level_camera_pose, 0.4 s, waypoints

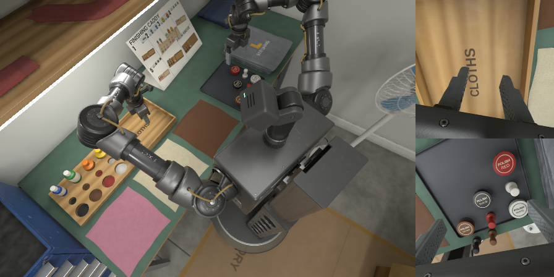R 109 762 836, 0 100 0, 69 0 72, 110. L -328 853 549, 0 100 -1, 61 0 -79, 43. Base. Camera 958, -4 89 45, 100 4 0
R527691459500600500569500572110 L418713387500600499561500421043 B500500500

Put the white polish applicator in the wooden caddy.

L446713417500600499538500408040
